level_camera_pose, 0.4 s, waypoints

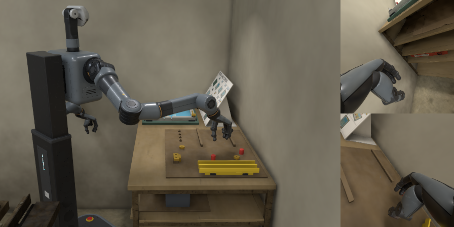R 253 626 1548, -1 100 0, 88 0 47, 46, tips 17 16 124, 26 78 125, 6 78 125, -13 40 67. L -512 809 2083, 1 100 0, -69 1 -72, 30, tips 17 -24 124, 26 -70 125, 6 -70 125, -13 -41 66. Base. Camera 1597, 0 31 95, 100 -1 0
R563657637499600500588500547046t500500500i500500500m500500500r500500500 L372702771501600500431501428030t500500500i500500500m500500500r500500500 B500500500

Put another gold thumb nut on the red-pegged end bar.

R580663619500600500588500547046 L372702771500600500431501428030r500500499
